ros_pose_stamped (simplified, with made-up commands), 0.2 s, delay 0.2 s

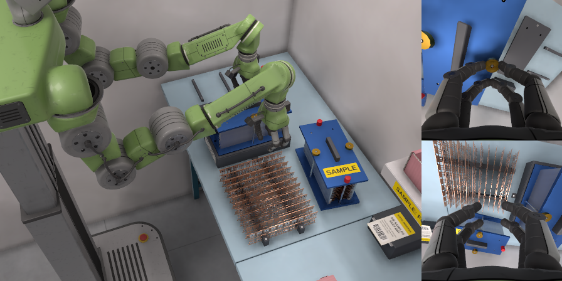R 583 -178 237, 0 0 -100, -17 99 0, 34, tips 18 -25 146, 18 25 146, -18 25 146, -18 -25 146. L 612 83 198, 0 0 -100, -35 94 0, 17, tips 19 17 146, 18 -16 145, -18 -7 146, -18 2 146. Base. Camera 147 -971 1278, 20 62 -76, 94 -33 -3
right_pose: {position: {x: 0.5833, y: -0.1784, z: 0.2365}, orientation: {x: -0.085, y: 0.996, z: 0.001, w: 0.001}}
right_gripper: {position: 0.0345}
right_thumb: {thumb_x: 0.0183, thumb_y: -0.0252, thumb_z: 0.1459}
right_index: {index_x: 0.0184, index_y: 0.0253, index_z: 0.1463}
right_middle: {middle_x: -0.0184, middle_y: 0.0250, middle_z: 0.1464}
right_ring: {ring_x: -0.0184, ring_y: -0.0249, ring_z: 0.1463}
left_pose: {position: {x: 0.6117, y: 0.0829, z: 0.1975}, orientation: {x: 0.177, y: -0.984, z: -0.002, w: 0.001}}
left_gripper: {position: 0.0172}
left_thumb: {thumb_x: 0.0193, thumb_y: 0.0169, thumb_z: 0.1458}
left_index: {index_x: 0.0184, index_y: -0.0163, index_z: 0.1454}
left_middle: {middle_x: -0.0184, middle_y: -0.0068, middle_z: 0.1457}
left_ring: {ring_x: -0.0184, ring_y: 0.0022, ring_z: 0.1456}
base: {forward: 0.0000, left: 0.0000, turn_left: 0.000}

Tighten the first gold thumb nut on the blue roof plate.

right_pose: {position: {x: 0.5834, y: -0.1785, z: 0.2364}, orientation: {x: -0.085, y: 0.996, z: 0.001, w: 0.001}}
right_gripper: {position: 0.0347}
right_thumb: {thumb_x: 0.0182, thumb_y: -0.0251, thumb_z: 0.1460}
right_index: {index_x: 0.0184, index_y: 0.0252, index_z: 0.1463}
right_middle: {middle_x: -0.0184, middle_y: 0.0251, middle_z: 0.1464}
right_ring: {ring_x: -0.0184, ring_y: -0.0242, ring_z: 0.1460}
left_pose: {position: {x: 0.6122, y: 0.0802, z: 0.1984}, orientation: {x: 0.125, y: -0.992, z: -0.002, w: 0.001}}
left_gripper: {position: 0.0021}
left_thumb: {thumb_x: 0.0186, thumb_y: -0.0145, thumb_z: 0.1283}
left_index: {index_x: 0.0214, index_y: 0.0247, index_z: 0.1183}
left_middle: {middle_x: -0.0184, middle_y: 0.0341, middle_z: 0.1139}
left_ring: {ring_x: -0.0184, ring_y: -0.0387, ring_z: 0.1116}
base: {forward: -0.0001, left: 0.0001, turn_left: 0.000}
